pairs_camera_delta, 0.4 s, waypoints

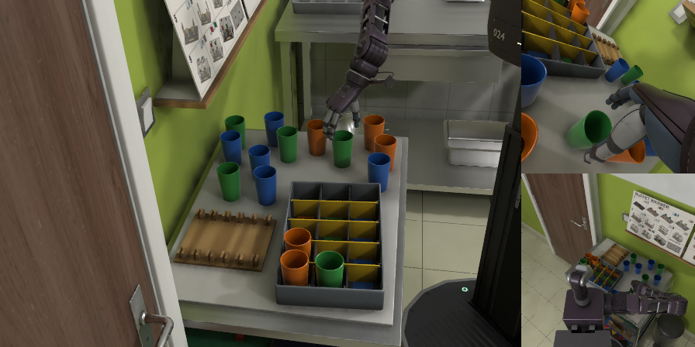R 210 -113 1539, 7 81 58, -84 36 -41, 74, tips 13 -4 105, 20 82 106, 6 82 106, -8 34 55, -18 32 50. Base. Camera 934, -7 -81 -58

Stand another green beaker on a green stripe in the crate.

position x=+0 y=+16 z=+13 rotation rx=+0.1 ry=+0.5 rz=+0.2 grip=-7 thumb thumb_x=+0 thumb_y=+4 thumb_z=+0 index index_x=+0 index_y=-4 index_z=+0 middle middle_x=+0 middle_y=-4 middle_z=+0 ring ring_x=+0 ring_y=+0 ring_z=+0 little little_x=+0 little_y=+0 little_z=+0 | base forward=+0 left=+0 turn_left=+0.0
